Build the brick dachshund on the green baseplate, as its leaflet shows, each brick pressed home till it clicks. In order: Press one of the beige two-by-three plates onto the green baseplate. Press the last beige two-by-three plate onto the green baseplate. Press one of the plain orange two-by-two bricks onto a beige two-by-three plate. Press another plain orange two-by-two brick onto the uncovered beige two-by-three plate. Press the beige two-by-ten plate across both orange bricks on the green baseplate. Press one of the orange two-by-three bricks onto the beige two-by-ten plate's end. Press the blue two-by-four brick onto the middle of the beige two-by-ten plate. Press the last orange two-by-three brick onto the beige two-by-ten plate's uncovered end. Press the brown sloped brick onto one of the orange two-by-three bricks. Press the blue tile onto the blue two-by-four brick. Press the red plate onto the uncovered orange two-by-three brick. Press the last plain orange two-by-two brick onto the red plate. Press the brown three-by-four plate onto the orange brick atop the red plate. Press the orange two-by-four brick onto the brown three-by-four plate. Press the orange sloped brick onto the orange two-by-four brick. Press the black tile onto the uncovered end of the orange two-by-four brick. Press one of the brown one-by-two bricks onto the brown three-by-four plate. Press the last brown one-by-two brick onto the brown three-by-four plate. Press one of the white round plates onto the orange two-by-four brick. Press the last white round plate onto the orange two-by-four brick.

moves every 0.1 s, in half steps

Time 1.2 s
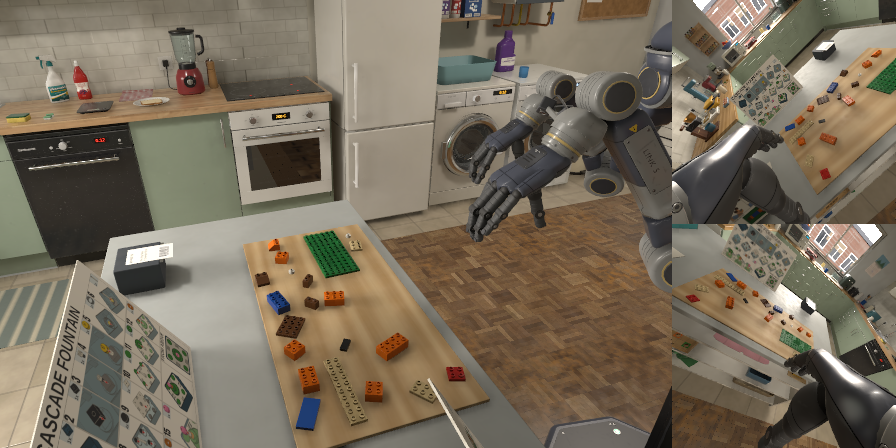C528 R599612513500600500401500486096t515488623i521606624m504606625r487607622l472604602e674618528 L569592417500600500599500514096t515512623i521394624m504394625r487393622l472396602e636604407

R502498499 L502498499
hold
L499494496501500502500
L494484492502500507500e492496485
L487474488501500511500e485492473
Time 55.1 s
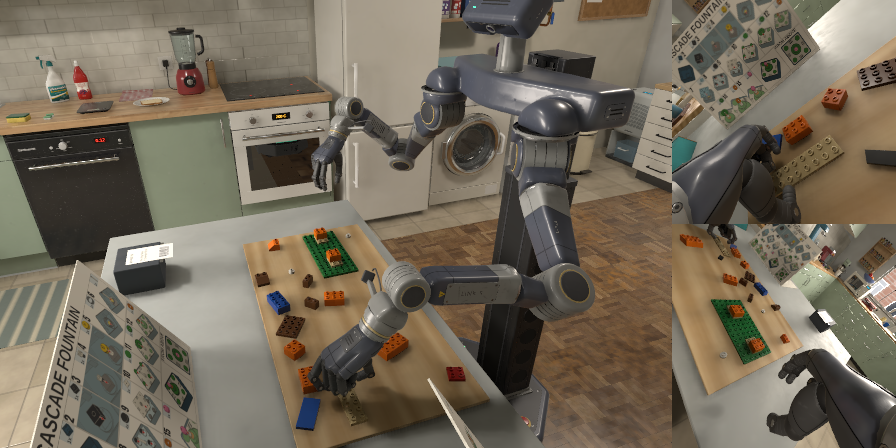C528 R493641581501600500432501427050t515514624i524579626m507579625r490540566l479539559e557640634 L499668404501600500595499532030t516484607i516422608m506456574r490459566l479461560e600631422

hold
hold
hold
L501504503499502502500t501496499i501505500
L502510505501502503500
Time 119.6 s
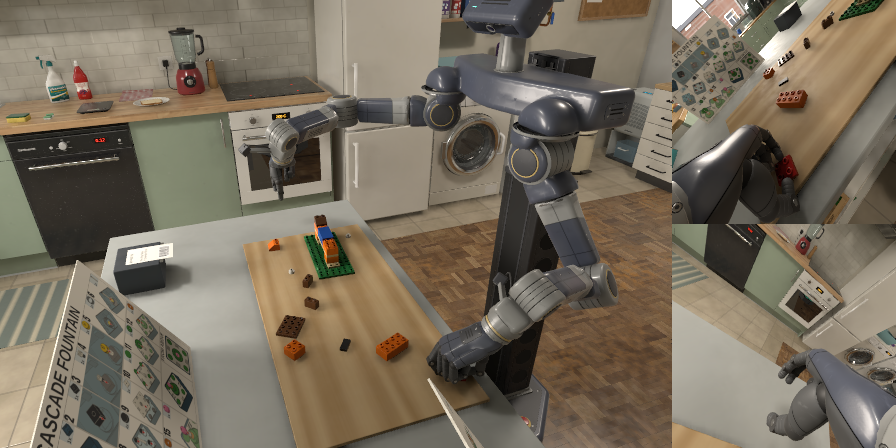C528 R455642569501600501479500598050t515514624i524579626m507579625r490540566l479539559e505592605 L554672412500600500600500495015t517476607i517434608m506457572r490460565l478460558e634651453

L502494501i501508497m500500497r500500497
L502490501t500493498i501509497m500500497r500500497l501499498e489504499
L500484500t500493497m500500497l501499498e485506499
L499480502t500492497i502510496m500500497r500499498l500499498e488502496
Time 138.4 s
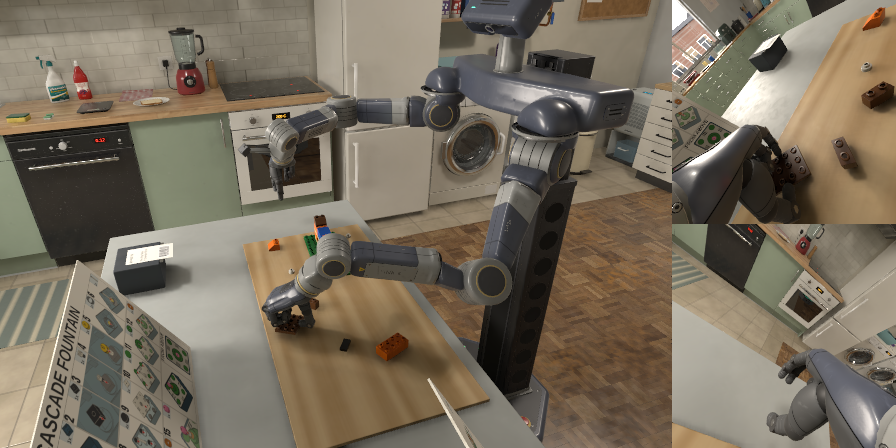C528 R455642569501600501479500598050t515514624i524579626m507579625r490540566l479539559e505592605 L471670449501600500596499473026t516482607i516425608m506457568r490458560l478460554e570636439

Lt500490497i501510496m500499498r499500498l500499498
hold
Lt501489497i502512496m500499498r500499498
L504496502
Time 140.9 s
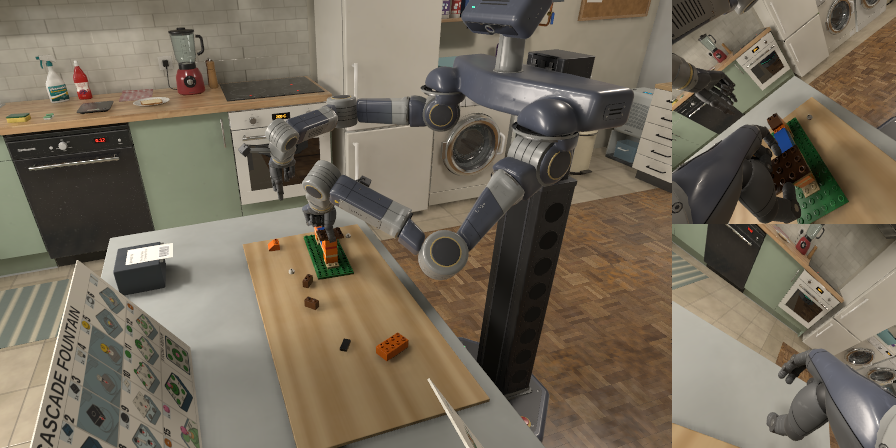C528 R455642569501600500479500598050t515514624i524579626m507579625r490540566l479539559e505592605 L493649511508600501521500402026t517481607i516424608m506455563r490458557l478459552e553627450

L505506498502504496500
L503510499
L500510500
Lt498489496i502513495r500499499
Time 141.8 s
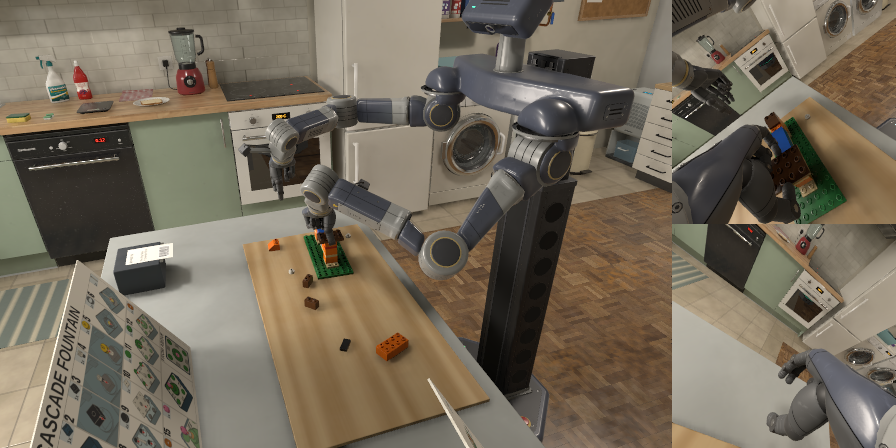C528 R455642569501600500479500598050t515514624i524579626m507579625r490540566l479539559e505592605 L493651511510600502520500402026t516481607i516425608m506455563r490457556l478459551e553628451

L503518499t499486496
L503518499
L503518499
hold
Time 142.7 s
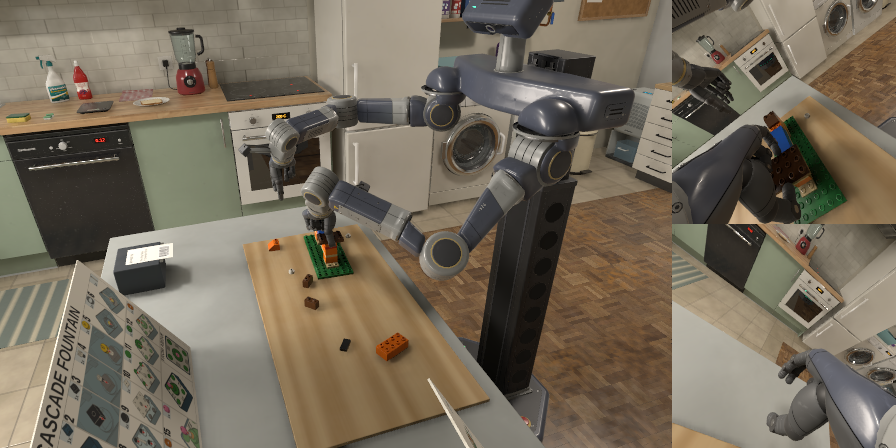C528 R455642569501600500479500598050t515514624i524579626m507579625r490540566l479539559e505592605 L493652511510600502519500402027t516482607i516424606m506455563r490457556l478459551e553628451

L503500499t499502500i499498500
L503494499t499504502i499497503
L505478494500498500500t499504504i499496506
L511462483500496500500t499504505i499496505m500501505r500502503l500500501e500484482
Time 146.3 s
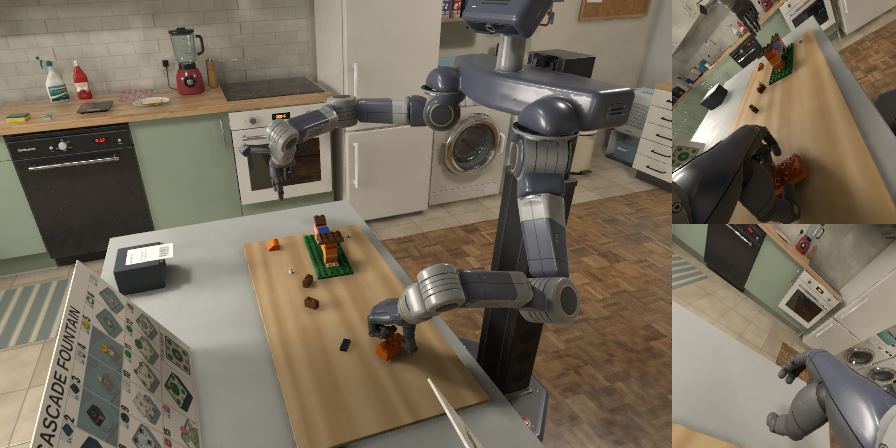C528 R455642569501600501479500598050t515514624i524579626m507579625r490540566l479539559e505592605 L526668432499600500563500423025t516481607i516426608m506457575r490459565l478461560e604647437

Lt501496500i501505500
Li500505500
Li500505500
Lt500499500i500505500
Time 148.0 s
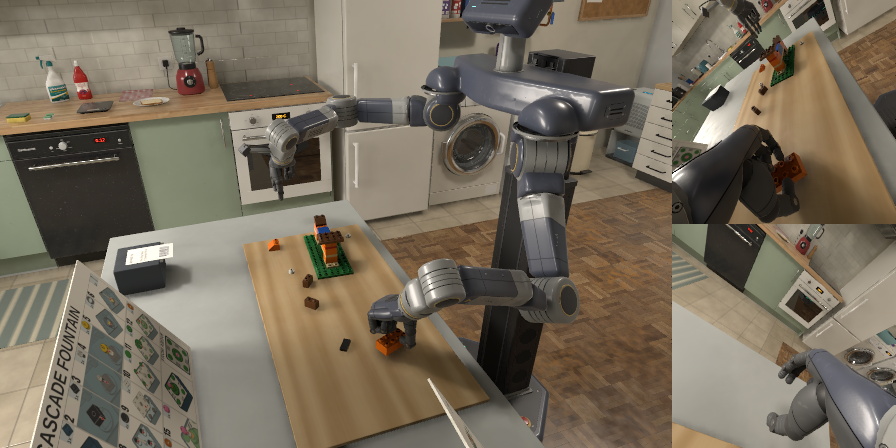C528 R455642569501600501479500598050t515514624i524579626m507579625r490540566l479539559e505592605 L526666432499600500563500423016t517475607i518434608m507456567r490458559l478459554e604646436

hold
L501498503t500489495i502512494m500500498r500500498
L495490518500494500500
L488480536500486500500t500488495i502513494m500500498r500499498l500499499
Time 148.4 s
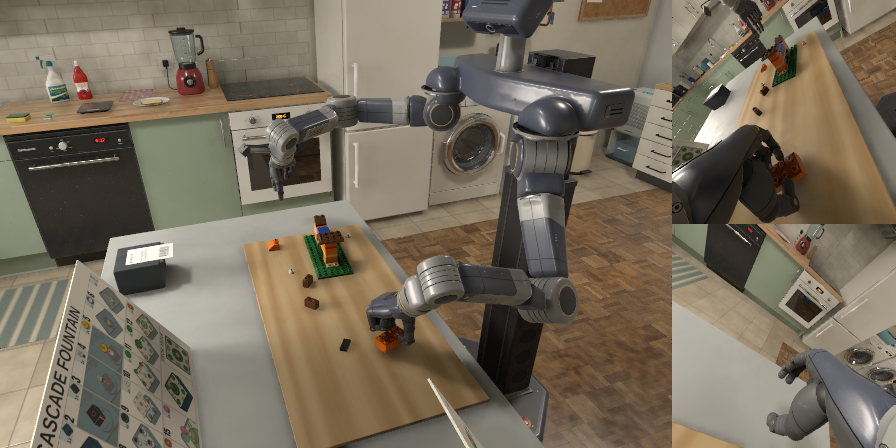C528 R455642568501600501479500598050t515514624i524579626m507579625r490540566l479539559e505592605 L525664434500600500566500425016t517475607i517434608m507456565r490458558l478459553e604647436

L478474559501478498500e494510512
L472470576501470498500e489512517
L465468588500464500500e481514519
L462466595502462501500e472510519
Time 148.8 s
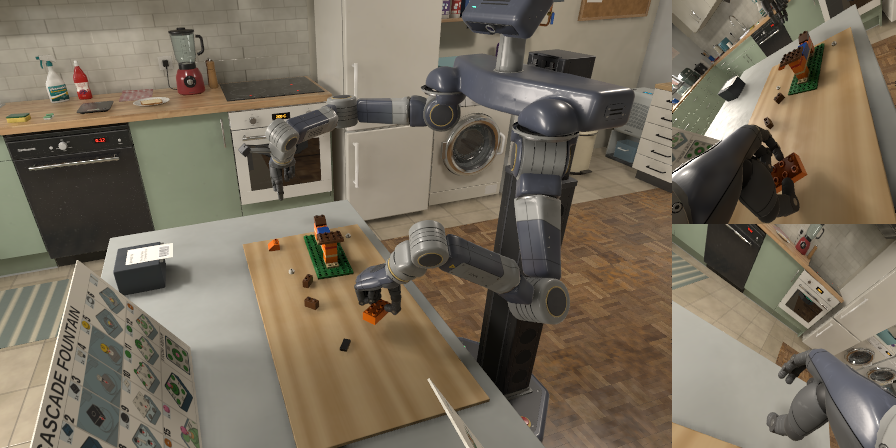C528 R455642569501600501479500598050t515514624i524579626m507579625r490540566l479539559e505592605 L518658451500600500582500442016t517475608i517434608m507456564r490457557l478458552e601649440

L462466600503462499500
L463466598501460498500
L464468596503460499500
L463468593502462501500
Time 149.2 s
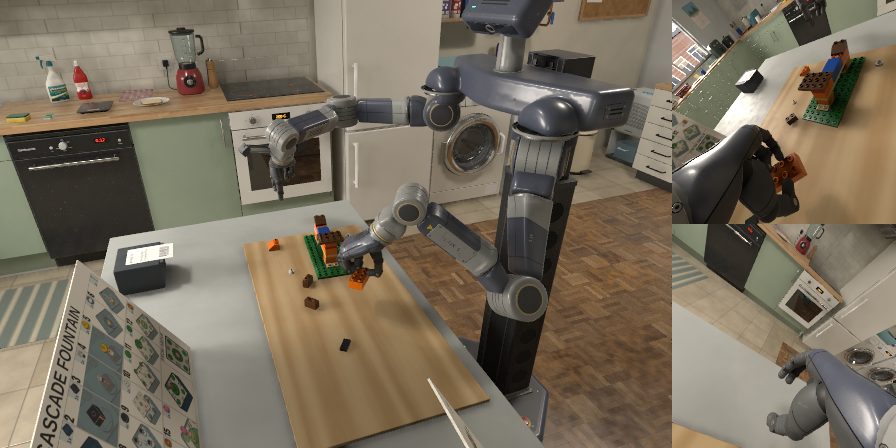C528 R455642569501600501479500598050t515514624i524579626m507579625r490540566l479539559e505592605 L510651472501600502595499468016t517475608i517434608m507456564r490457557l478458552e591649443

L464468592502462501500
L465468592502462501500
L466468591503462499500e408464522
L465468590503464499500e405458532
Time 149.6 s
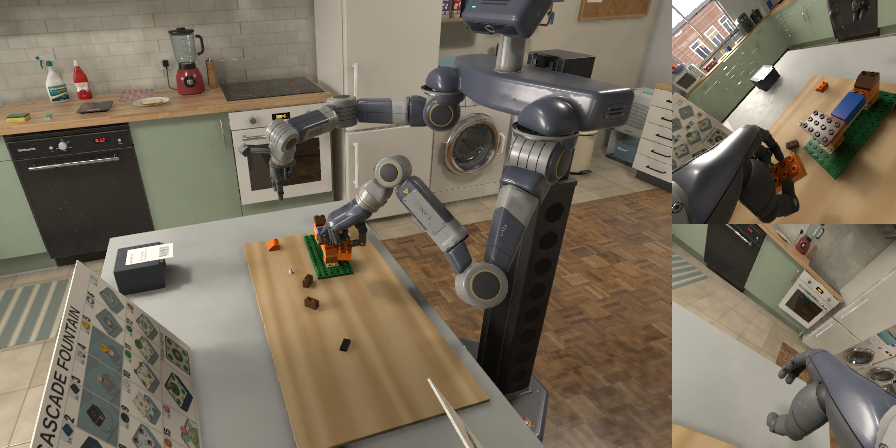C528 R455642569501600501479500598050t515514624i524579626m507579625r490540566l479539559e505592605 L501644492501600503600499496016t517475608i517434608m507456564r490457557l478458552e573643447

L466472586502466501500e410458543
L470478579502468501500
L477488567502472501500
L482500552502478501500
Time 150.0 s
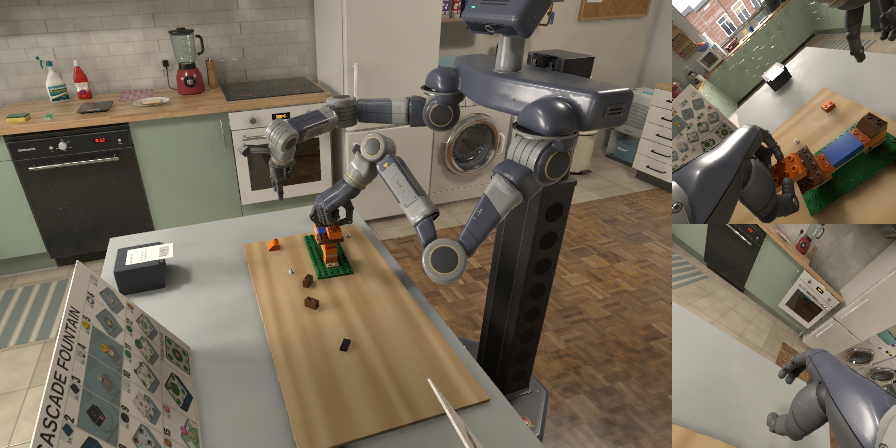C528 R455642569501600500479500598050t515514624i524579626m507579625r490540566l479539559e505592605 L495641509500600504598499518016t517475608i517434608m507456564r490457557l478458552e556636457

L491512529502488501500
L499518511500496500500
L502512501500498500500
L503504499
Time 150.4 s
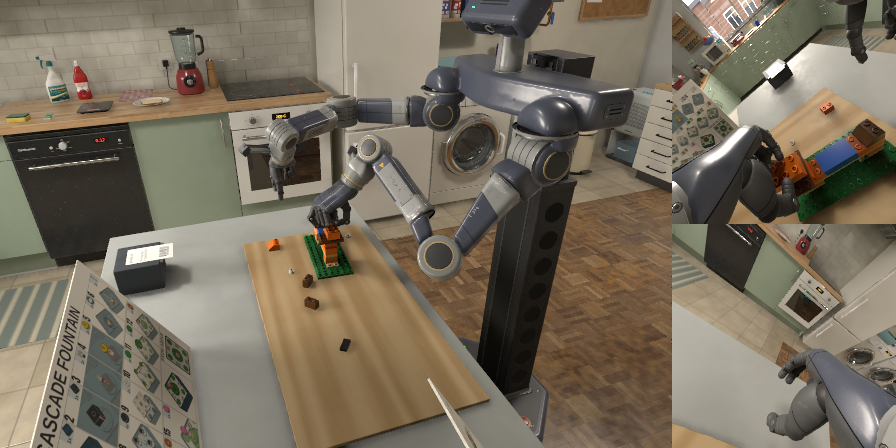C528 R455642569501600500479500598050t515514624i524579626m507579625r490540566l479539559e505592605 L494643511500600504597499522016t517475608i517434608m507456564r490457557l478458552e555636461

hold
L503500499
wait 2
L504500497
hold
L504498497
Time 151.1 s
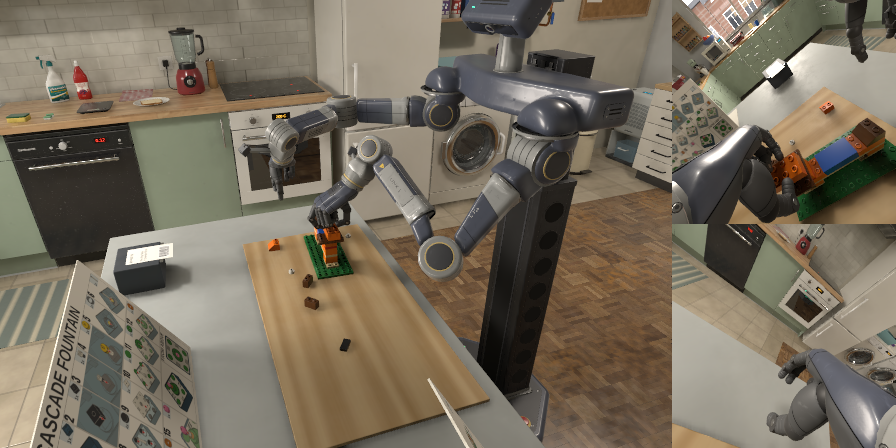C528 R455642569501600500479500598050t515514624i524579626m507579625r490540566l479539559e505592605 L494644511500600504598499522016t517475608i517434608m507456564r490457557l478458552e555636460

hold
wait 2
L500504500503500499500
L498508499
L497510496
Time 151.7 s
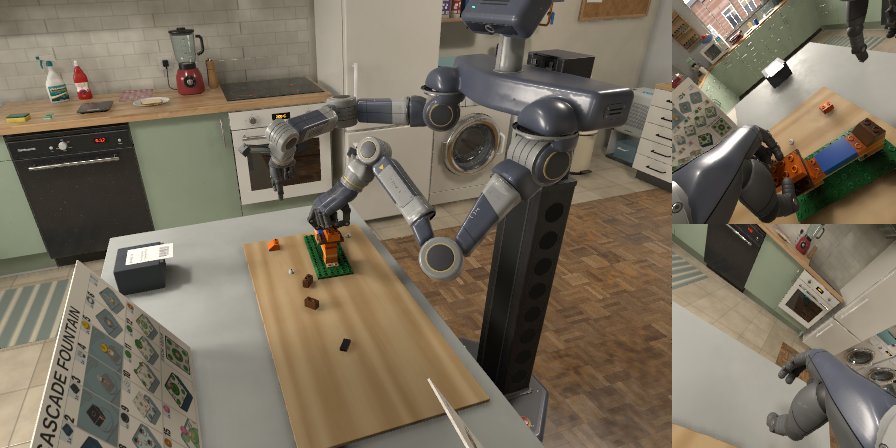C528 R455642569501600500479500598050t515514624i524579626m507579625r490540566l479539559e505592605 L493645511501600505597498522016t517475608i517434608m507456564r490457557l478458552e555637460

L499510497
L501506498
hold
hold
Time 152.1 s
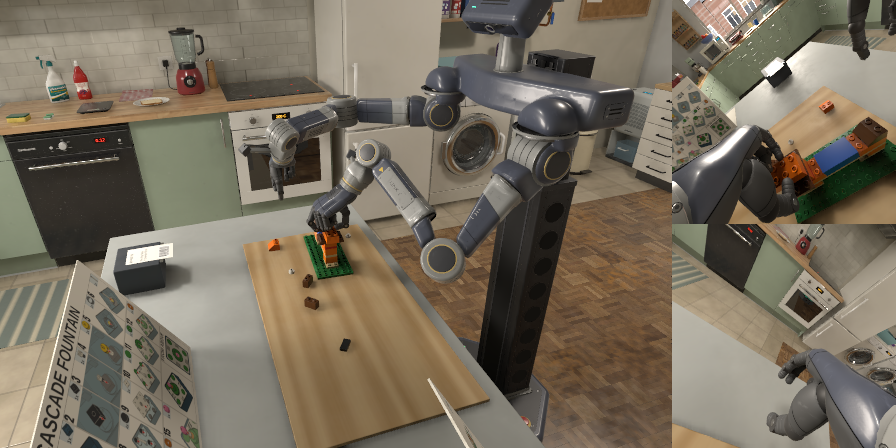C528 R455642569501600500479500598050t515514624i524579626m507579625r490540566l479539559e505592605 L493646511500600505598499522016t517475607i517434608m507456564r490457557l478458552e556637460

L503510499t501486493i503516492m500499499r500500499l500500499
L503518499t501484493i503517491
L503522499
L503524499
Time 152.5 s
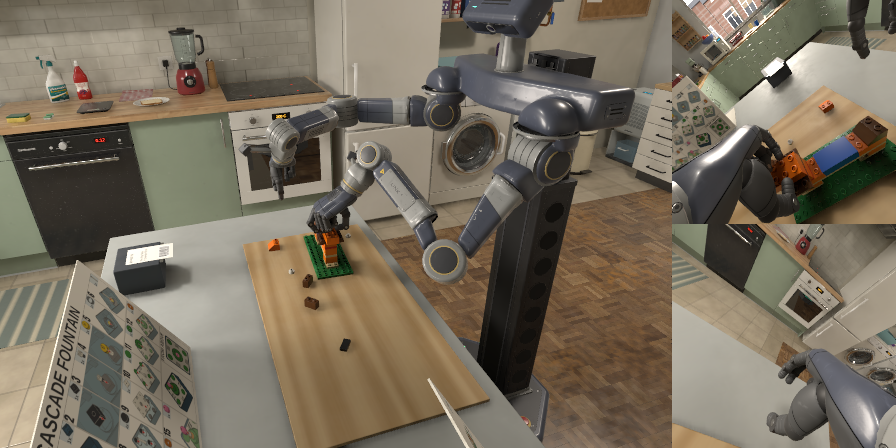C528 R455642569501600500479500598050t515514624i524579626m507579625r490540566l479539559e505592605 L493647511500600505598499522016t517475607i517433608m507455563r490457556l478458551e557638460

L501522498
hold
hold
hold
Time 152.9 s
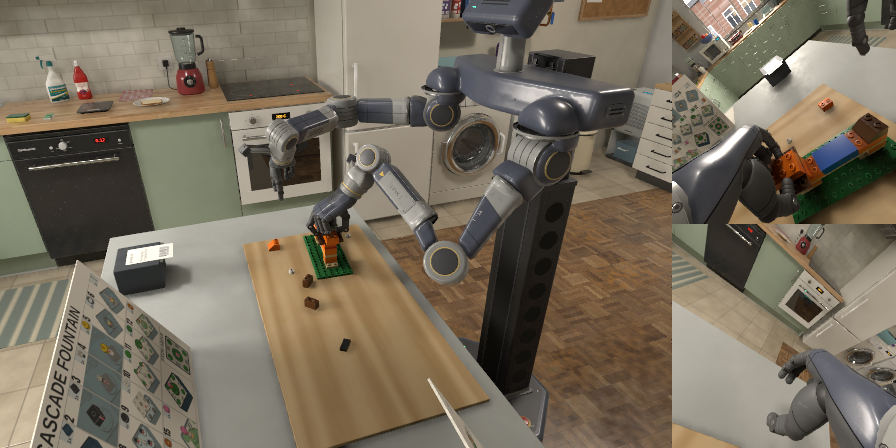C528 R455642569501600500479500598050t515514624i524579626m507579625r490540566l479539559e505592605 L493649511500600505598499522016t517475607i517433608m507455563r490457556l478459551e558639460

hold
hold
hold
R500502478t500497500i500502500m499503500e493490478 L504504500t501491497i502510496
R497510453e488480458 L504500500t500499500i500501500
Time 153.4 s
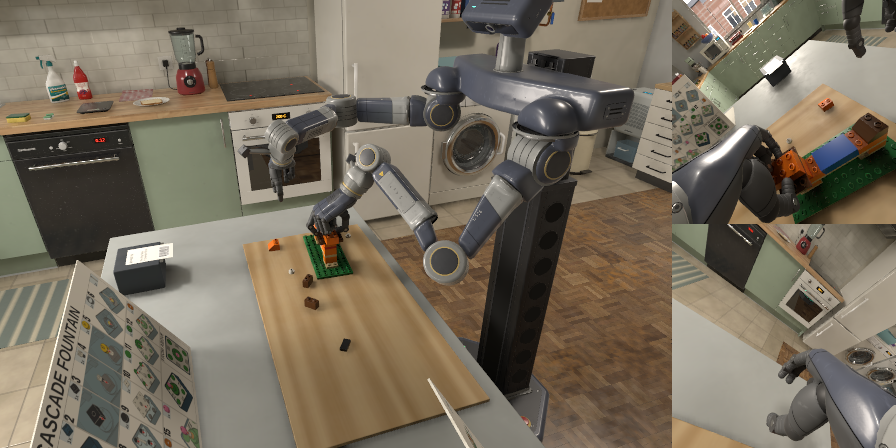C528 R455642566501600500479500598052t515513624i524580626m506580625r490540566l479539559e505591604 L493649511500600505597499522016t517475607i517433608m507455563r490457556l478459551e558639460

R496520430t500498500e483474433 L503498499t500502500i500499500
R496530412m500501500e485478416 L504496497t500503500i500497500
R494536402499500502500e490496402 L505482491502496501500t499504500i499496500
R494542404 L506470480504492502500t499506500i499492499m500501502r500501502l500500501
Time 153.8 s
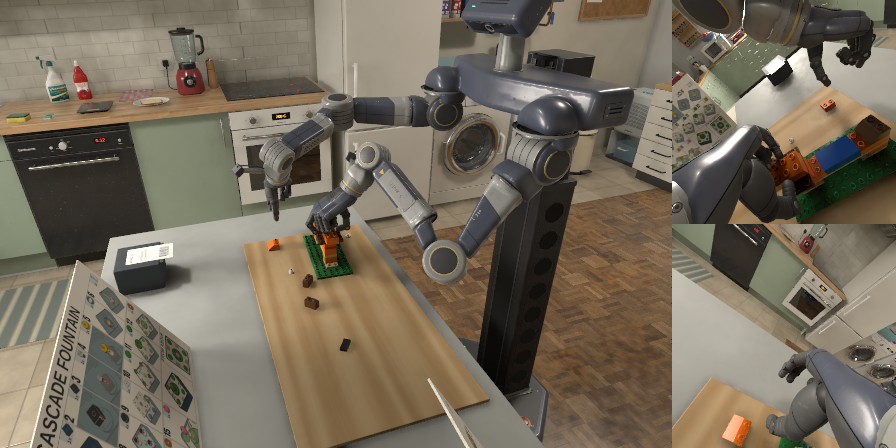C528 R453650547500600500479500598055t515512624i524581626m506582625r490540566l479539559e502587586 L493646510500600506597499524022t517479607i517429608m507455563r490457556l478459551e557638460

R497544424 L507472452505482503500t498508501i498490501m500502506l501501504e504496479
R498542447499500502500 L508484423508472502500t499506501m500502507r500502506l500501503e523506469
R500538473 L513496405510464503500i499496501m500501507r500501504l501502505e539520468
R503528490 L516500396509460505500i500499500m500500505l500500503e547524470
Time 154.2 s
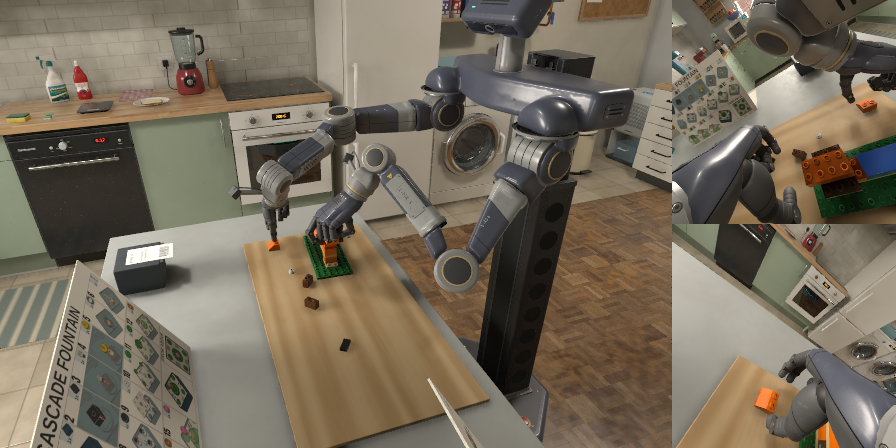C528 R452659537500600500480500598055t515512624i524581626m506582625r490540566l479539559e503593572 L495643492496599512589498545032t516486608i515421609m507457571r490459561l478460556e562640454

R502514501 L515502393508458506500m500499504r500500502l500499503e550524474
R503504504 L513504392510458507500r500500502l500500502e550524478
L513504392510458507500r500500502e546522481
L514504390507458508500r500500502e543518486
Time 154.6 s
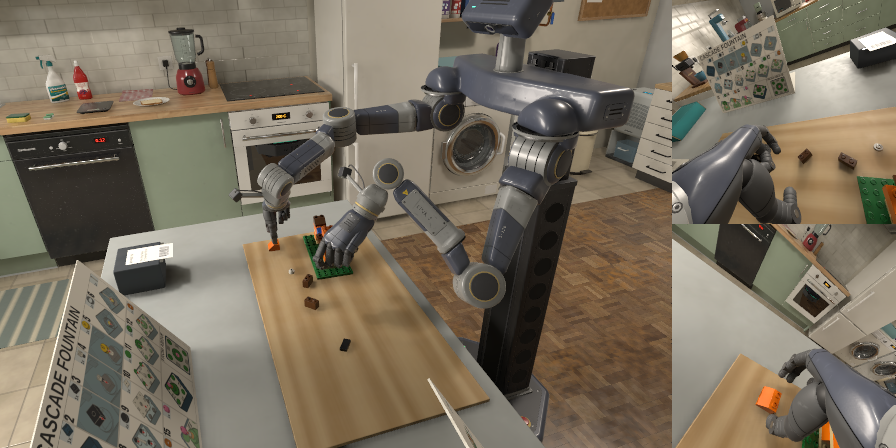C528 R452660537500600500480500598055t515512624i524581626m506582625r490540566l479539559e503594572 L497644469486598516571499571033t516486608i516421609m507456574r490459564l478460558e573645449

L515504393506458510500r500500502l501500501e540516489
L514504395506458510500l501500501e536514492
L514506399504460509500r500501501e531510493
L513508405503462508500l500501501
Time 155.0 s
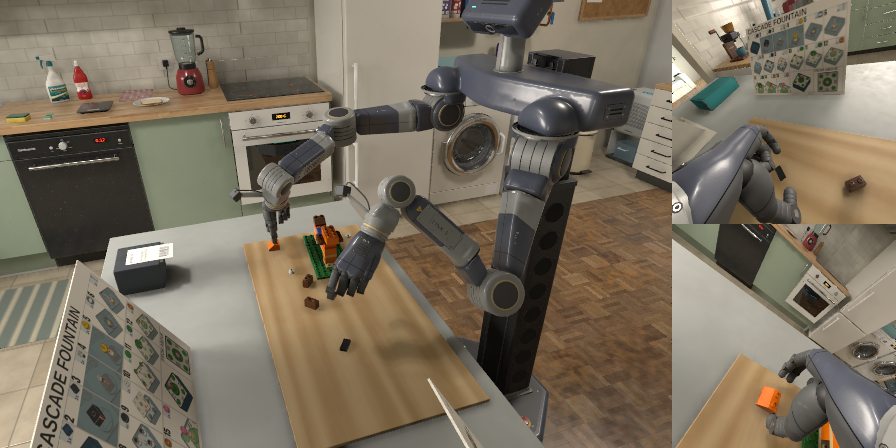C528 R452660537500600500480500598055t515512624i524581626m506582625r490540566l479539559e503594572 L499646445474596514546499589033t516486608i516421609m507456574r490460566l479460559e581649448

L510512424503470508500
L509516444501476507500
L507518465500484504500
L504518484
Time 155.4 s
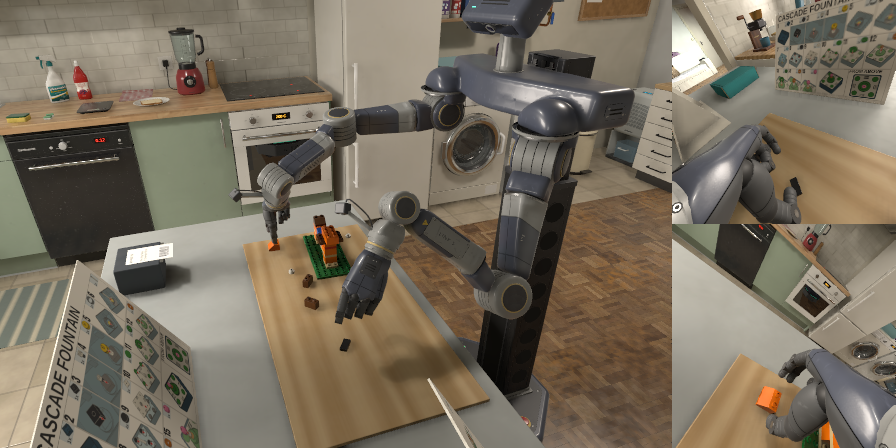C528 R452660537500600500480500598055t515512624i524581626m506582625r490540566l479539559e503594572 L501649434468594511532499595033t516486608i516421609m507456574r490460566l478461560e586651449

L503510495500498500500
hold
hold
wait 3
L500498504
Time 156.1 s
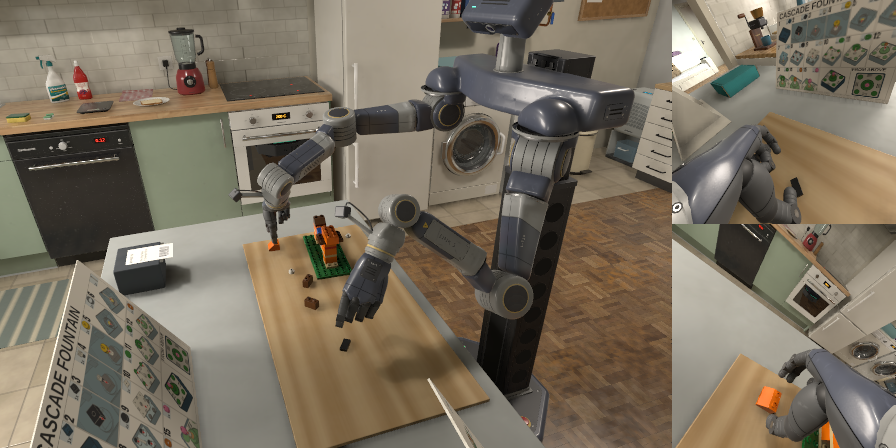C528 R452660537500600500480500598055t515512624i524581626m506582625r490540566l479539559e503594572 L501650434468594511531499595033t516486608i516421609m507456574r490460566l478461560e587651449

hold
hold
hold
R502508501t500505500i500495500m500495500
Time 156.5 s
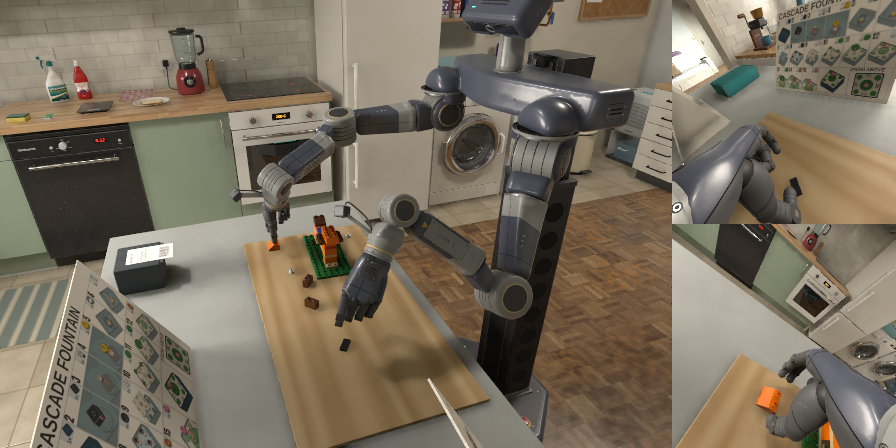C528 R452660537500600500480500598055t515512624i524581626m506582625r490540566l479539559e503594572 L500650434468594511531499595033t516486608i516421609m507456574r490460566l478461560e586651449

R504518502500498500500
R504524502t500505500i500494500m500495500
R503526504500498500500t500504500i500494500m500495500
R502524501t500504500i500494500m500495500
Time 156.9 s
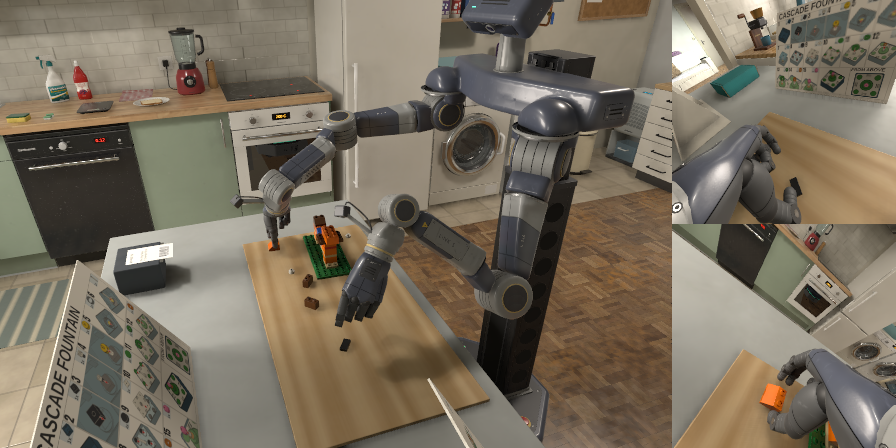C528 R452665537500600500478500598043t515517624i524574626m506576625r490540566l479539559e503597572 L500650434468594511531499595033t516486608i516421609m507456574r490460566l478461560e586651449

R502518501t500504500i500494500m500496500
R502508501t500504500i500493500m500496500
Rt500504500i500493499m500496500
Rt500504500i500493499m500496500
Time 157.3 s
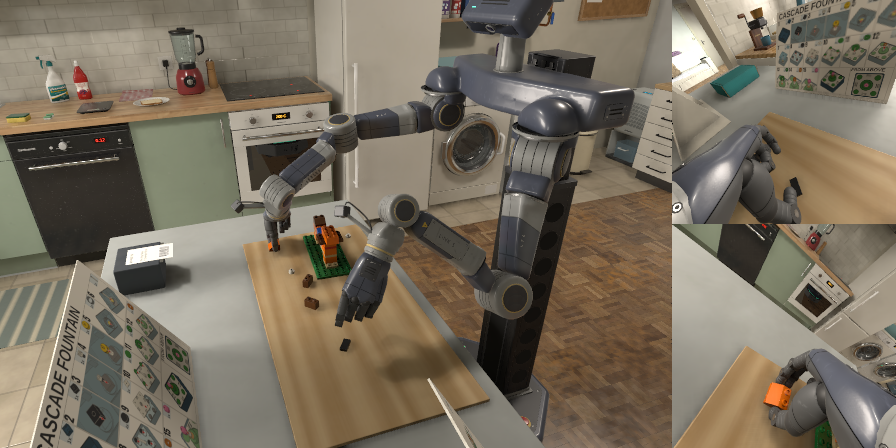C528 R452668537500600500478500598032t515522625i524566626m506570625r490540566l479539559e503599571 L500650434468594511531499595033t516486608i516421609m507456574r490460566l478461560e586651449

R504500502t501500500i500499500m500496500
Rm500496500
Rm500496500
R502494501t500502500i499498500m501500500
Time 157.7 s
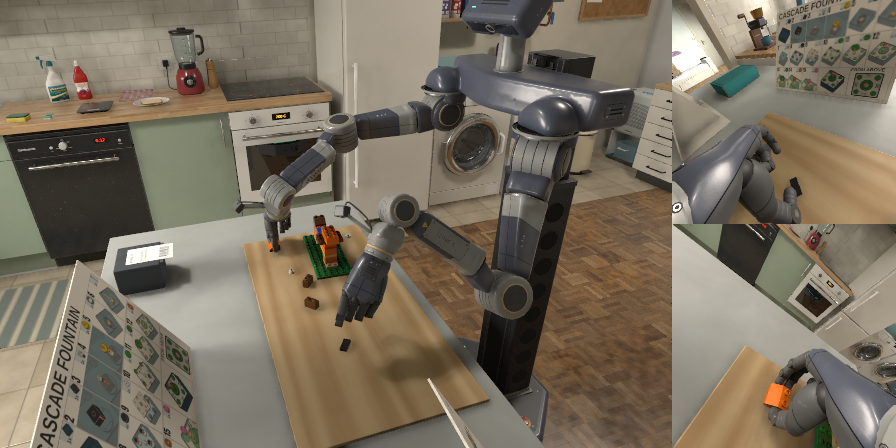C528 R452668537500600500478500598030t515521625i524566626m506566625r490540566l479539559e504599571 L500650434468594511531499595033t516486608i516421609m507456574r490460566l478461560e586651449

R502488501t500515497i499493498m500496498r500500499l500500499
R502482501t501526493i498487496m500491496r500500497l500500497
R503480504t503533489i498484494m499486494
R503486504r500500497
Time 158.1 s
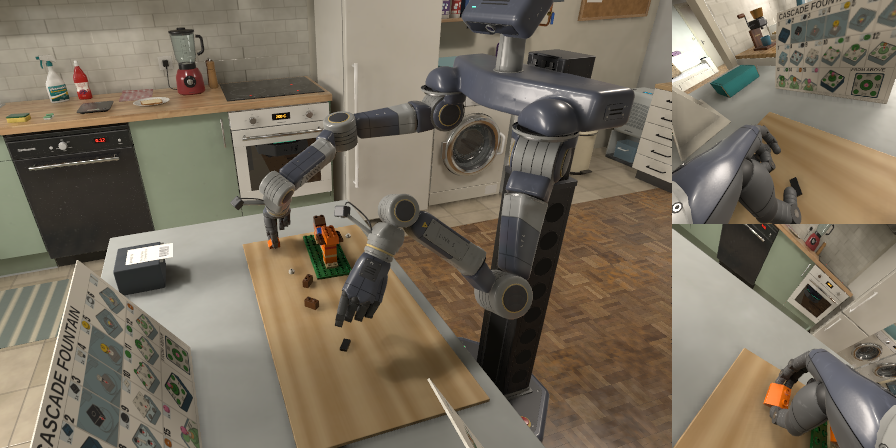C528 R452665537500600500478500598026t514524624i524564626m506566625r490540564l479539557e503597572 L500650434468594511531499595033t516486608i516421609m507456574r490460566l478461560e586651449

Ri498483494m499485494r500500497l501501498
Rl501501498
Rr500500497l501501498
R503496499l500500498
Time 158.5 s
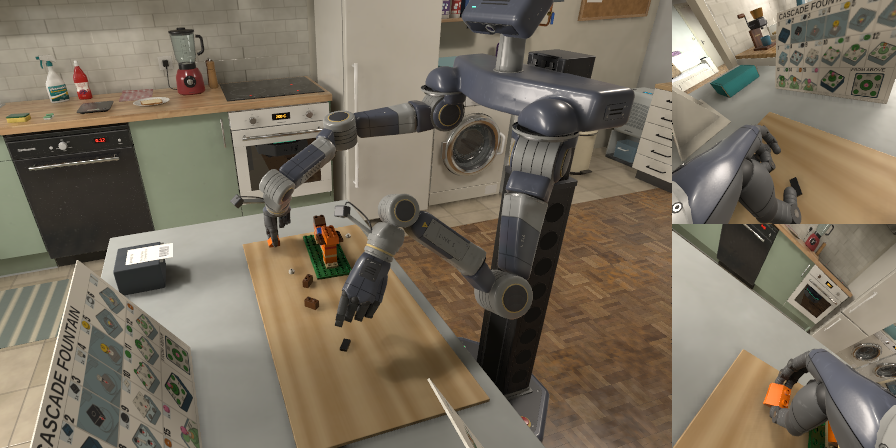C528 R452664537500600500478500598026t515524624i525564625m506565625r490540560l479540555e503597572 L500650434468594511531499595033t516486608i516421609m507456574r490460566l478461560e586651449

R508482497500492500500r500501497l500500498
R514464494500482500500e495474518
R527454487500470500500r500501498l500501498e494466529
R542448479500456500500e495464540
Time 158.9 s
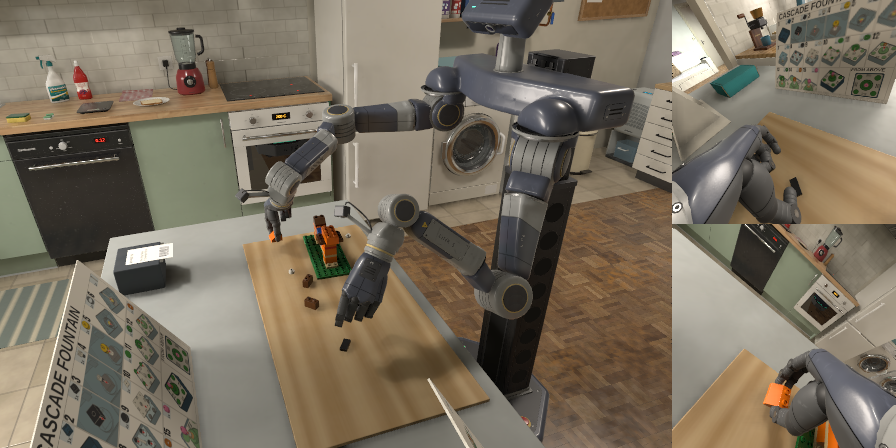C528 R455658535500600500465500594026t515524624i525564625m506565625r490541558l479540552e502592576 L500650434468594511531499595033t516486608i516421609m507456574r490460566l478461560e586651449

R556448471500444500500e497462541 Le499498497
R563448465500434500500t505532489r499501499l500501499e499462540
R567450463500428500500e501462537
R570456462501428498500e503464533
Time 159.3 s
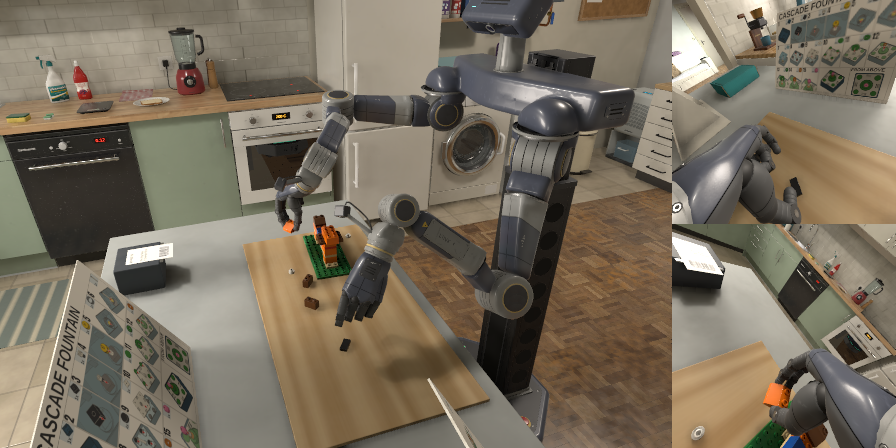C528 R468647528499600500426499567026t515524624i525564625m506565625r490542556l478542551e502584585 L500650434468594511531499595033t516486608i516421609m507456574r490460566l478461560e587651449

R570458462501428498500r500502499e505462530
R570460462500428500500e506468528
R566462464498430499500e507474526
R560468466498436499500e506482523
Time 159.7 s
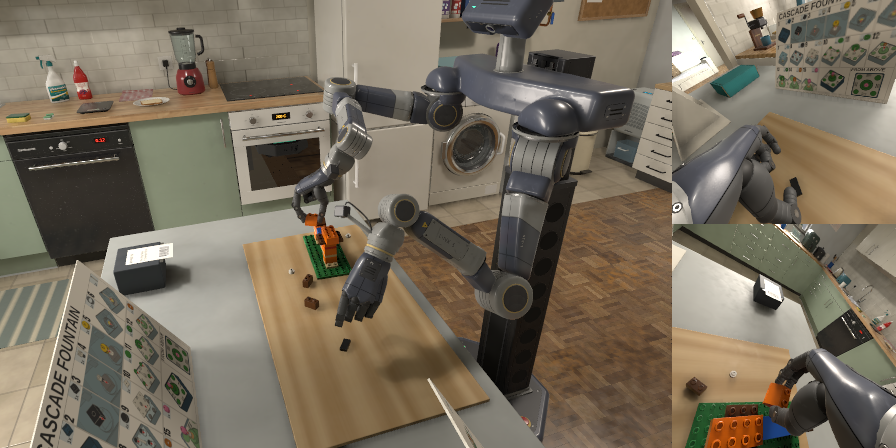C528 R483638519499600500402499519026t516524624i525564625m506565625r490543556l478542551e503576591 L500650434468594511531499595033t516486608i516421609m507456574r490460566l478461560e586651449

R551480472500446500500e504490518
R541492478500458500500e502496513
R524506488498474499500
R512516495498488499500
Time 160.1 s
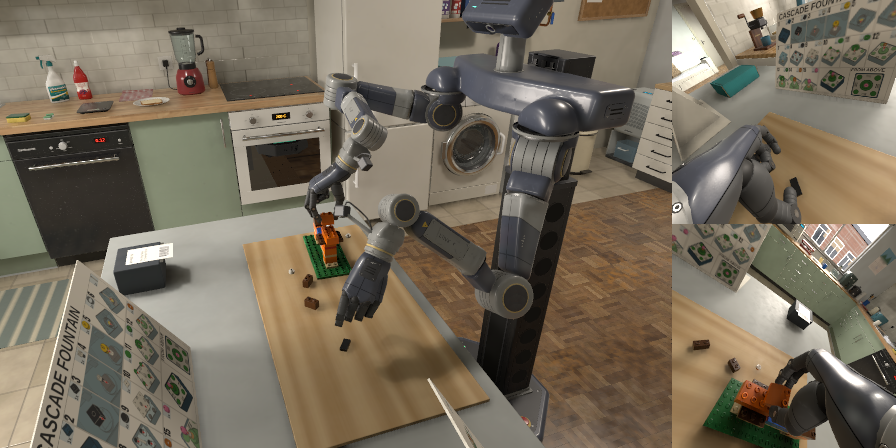C528 R491636514499600500401499487026t516524624i525564625m506565625r490543556l478542551e504575595 L500650434468594511531499595033t516486608i516421609m507456574r490460566l478461560e586651449

R504512500
hold
hold
R504504502
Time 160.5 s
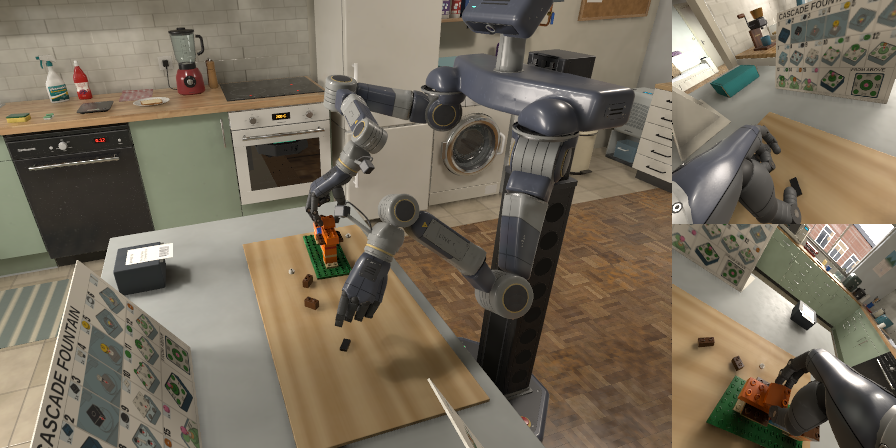C528 R492638514499600500401499485026t516524624i525564625m506565625r490543556l478542551e504576595 L500650434468594511531499595033t516486608i516421609m507456574r490460566l478461560e586651449

R504510502
R501512503
R498510504
hold
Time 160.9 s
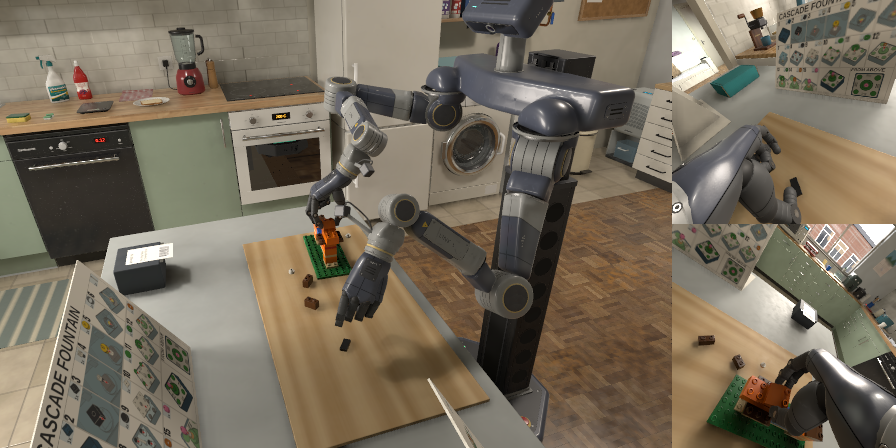C528 R492640514499600499401499485026t515524624i525564625m506565625r490543556l478542551e503577595 L500650434468594511531499595033t516486608i516421609m507456574r490460566l478461560e586651449

hold
R501504503501500498500
hold
R501504503500500500500
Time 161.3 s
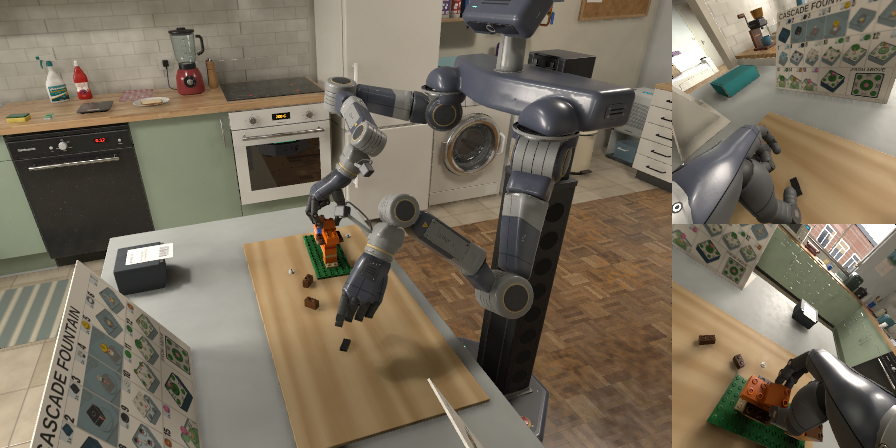C528 R492640514500600500401500484026t515524624i525564625m506565625r490543556l478542551e503577595 L500650434468594511531499595033t516486608i516421609m507456574r490460566l478461560e586651449

hold
hold
R501508503
R501512503
R501516503
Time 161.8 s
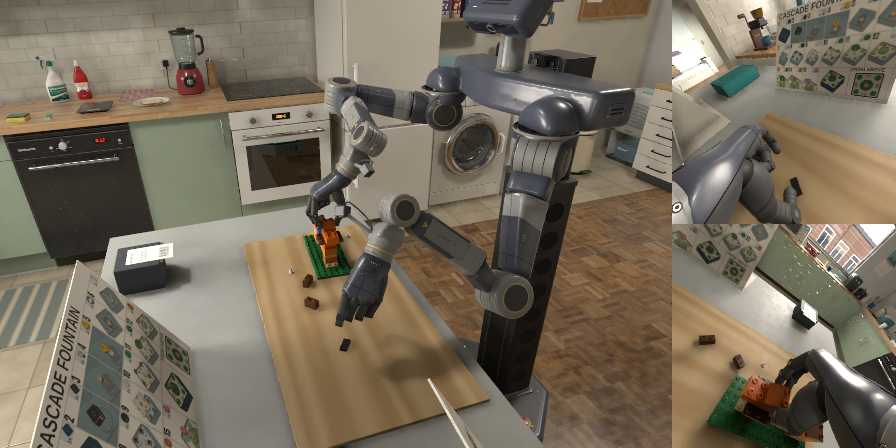C528 R492640514500600499401499484026t515524624i525564625m506565625r490543556l478542551e503578595 L501650434468594511531499595033t516486608i516421609m507456574r490460566l478461560e586651449

R501518503
hold
hold
R501506503t502517496i498492498m500493498 L497512501t500499499i500501499
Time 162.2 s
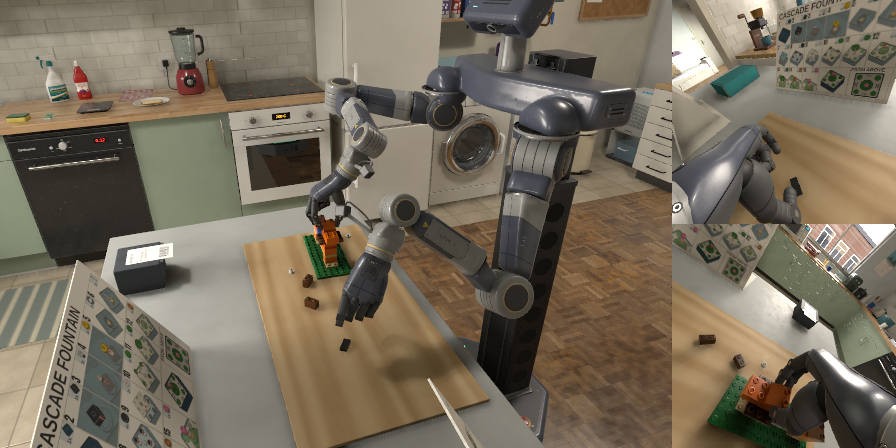C528 R492641514500600499401499484026t515524624i525564625m506565625r490543556l478542551e503578595 L501650434468594511531499595033t516486608i516421609m507456574r490460566l478461560e586651449

R501500503t500500501i500499500m500499500 L497526501499500502500
R501500503t500498500i500501500m500501500 L499544502t500499499
R503496504t500498500i500503500m500503500 L500556500
R503478504t500498499i500504500m500504500 L501556503
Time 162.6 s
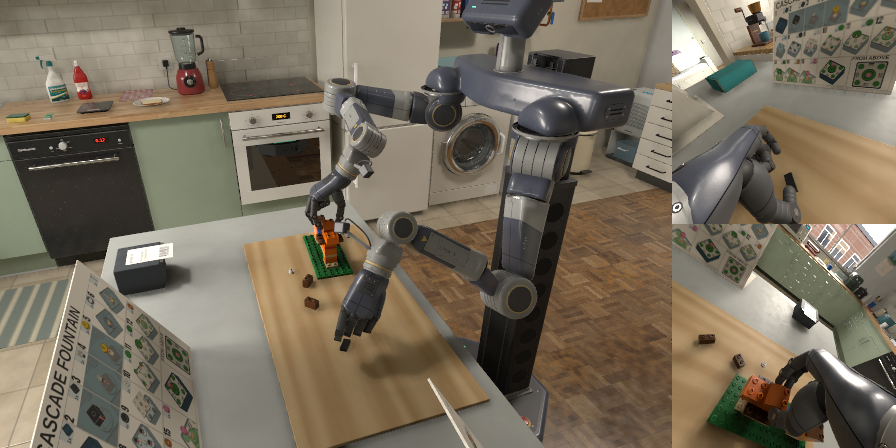C528 R492640514500600500401500485031t515520625i524566625m507567625r490543556l478542551e503578595 L500661434468594511531500595031t516485607i516421608m507456574r490460566l478461560e591655453

R503464504496500500500t500494499i500510500m500508500r500499502l500499501e505478512 L504548502
R502470510479498496500t500490500i500515500m500513500r500496504l501497503 L502534501
R499484515461496493500t500493500r500499505l500499504 L502522501
R498494521446496490500r500499503l500499503 L501510503
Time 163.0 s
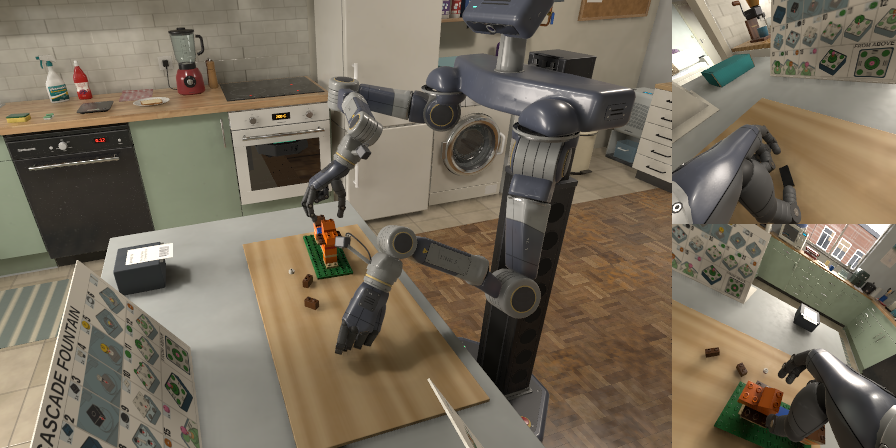C528 R491635515504598480402500483053t515512624i524581626m507580625r490541560l478540554e506579606 L500668434467594511531500595031t516485607i516421608m507456574r490460566l478461560e595657457

R499496524442496490500i499502500r500501505l501499506e551578623 Le500500500
R499498524443496488500e564582615
R499500520447496488500e571588593
R500502513455496490500t500501500r500500502e565578565
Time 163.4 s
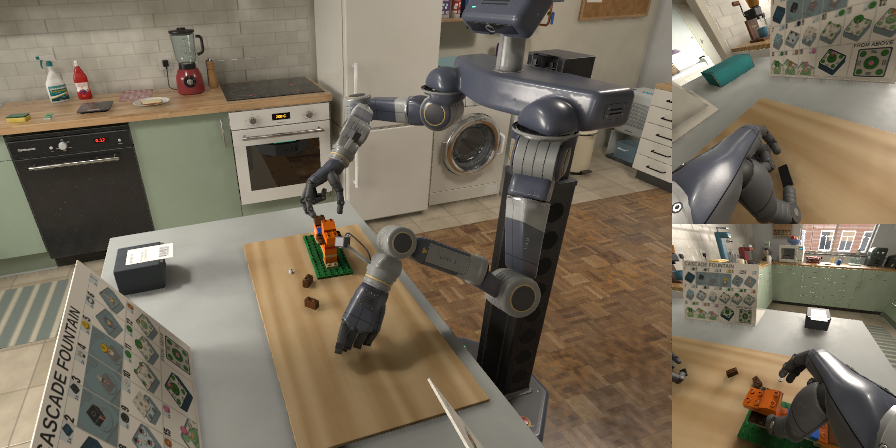C528 R491634519513581443402501480055t515512624i524582626m507581625r490542564l479539559e519597630 L500668434467594511531500595031t516485607i516421608m507456574r490460566l478461560e595657457

R500506509465496493500r500499501e554560544
R501510507477498497500r500499501e536536526
R500510504488500498500r500499501e520522510
R502506501
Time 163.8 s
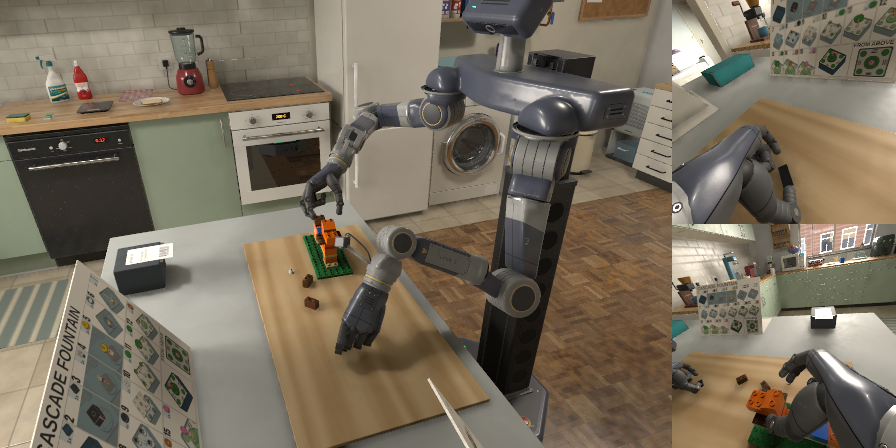C528 R491635519516571431402500478054t515512624i524582626m507581625r490540566l479539559e528606637 L500668434468594511531500595031t516485607i516421608m507456574r490460566l478461560e595657457

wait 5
L503500499
hold
hold
hold
L504504500t501495500i501505500
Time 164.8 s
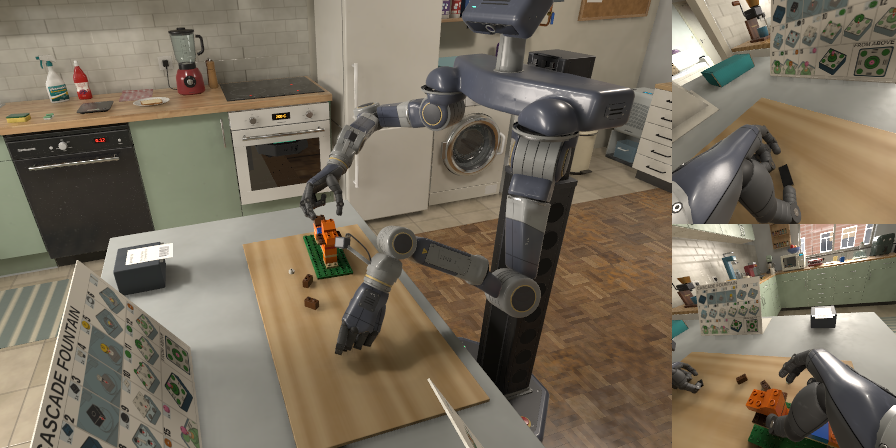C528 R491636519516571431402501478054t515512624i524582626m507581625r490540566l479539559e528607637 L500668434468594511531500595031t516485607i516421608m507456574r490460566l478461560e595657457

L507508499499502502500
L507512499i501505500
L504514500t500496500i500505500
L504514500i500505500
